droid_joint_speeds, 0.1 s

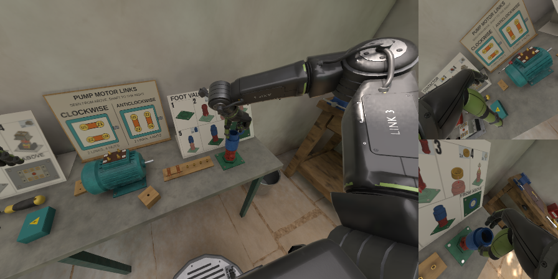R joints 122 36 -125 106 -98 94 -52, 490 -260 170, -1 -1 -100, 39 -92 1, 52, tips 15 13 124, 24 80 125, 6 80 125, -10 41 66, -21 39 59. L joints 3 100 18 121 89 -72 36, 407 371 260, 0 0 -100, -100 0 0, 96, tips 15 12 123, 21 -106 124, 4 -106 125, -13 -107 122, -28 -104 102. Torso joints 364. Base. Head -18 43. Camera 101 -25 539, 70 -23 -68, -31 -95 0

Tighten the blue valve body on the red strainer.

[0.13, 0.72, -0.01, 0.58, -0.75, -0.96, -1.67, 0.46, 0.000, 0.000, 0.000, 0.000, 0.000, 0.000, 0.000, 0.000, 0.000, 0.000, 0.000, 0.000, 0.000, 0.000, 0.000, -0.01, 0.00, 0.00, -0.01, 0.00, 0.01, 0.00, 0.00, 0.000, 0.000, 0.000, 0.000, 0.000, 0.000, 0.000, 0.000, 0.000, 0.000, 0.000, 0.000, 0.000, 0.000, 0.000, 0.000, 0.000, 0.000, 0.00, 0.00, 0.00]
